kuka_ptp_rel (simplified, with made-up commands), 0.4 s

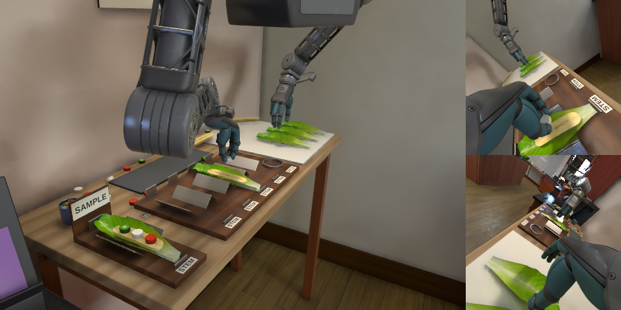R joints 19 88 -72 104 127 -43 -118, 241 -405 97, 1 0 -100, -14 99 0, 80, tips 15 -1 124, 24 94 125, 7 94 125, -10 40 66. L joints -16 31 -50 124 24 -57 -30, 175 -3 96, -1 0 -100, -15 99 0, 17, tips 15 -30 125, 23 -61 125, 7 -62 125, -10 -42 60. Torso joints 582. Base. Camera -430 745 479, 57 -73 -37, -78 -62 2

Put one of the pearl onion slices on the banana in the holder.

R: PTP_REL {A1 -0.91, A2 -3.97, A3 -0.41, A4 -4.62, A5 -0.05, A6 0.32, A7 -1.94}
R: GRIP(79.9)
L: PTP_REL {A1 0.11, A2 0.19, A3 -0.31, A4 -3.42, A5 0.79, A6 3.32, A7 -1.38}
L: GRIP(1.6)
